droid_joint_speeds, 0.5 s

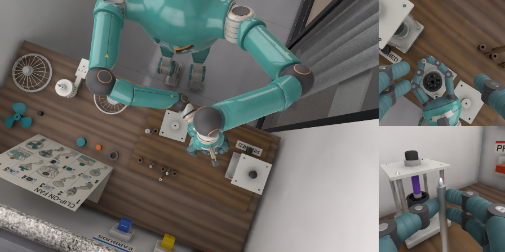R joints 133 24 -107 102 -8 -57 -144, 552 243 170, 69 72 -8, 72 -69 1, 5, tips 0 -11 145, 12 11 147, -12 11 146. L joints 147 69 -84 92 -79 102 -13, 554 205 315, 31 14 -94, 40 -91 0, 71, tips 0 45 146, 12 -44 147, -12 -43 146. Torso joints 369. Base. Camera 542 138 1086, -7 -1 -100, -20 98 0

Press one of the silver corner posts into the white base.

[-0.04, -0.02, -0.02, -0.02, -0.05, -0.01, 0.01, 1.00, 0.000, 0.036, -0.024, 0.000, -0.030, -0.020, 0.000, -0.033, -0.017, 0.00, 0.00, 0.00, 0.00, 0.00, 0.00, 0.00, 0.43, 0.000, 0.000, 0.000, 0.000, 0.000, 0.000, 0.000, 0.000, 0.000, 0.000, 0.000, 0.000, 0.000]
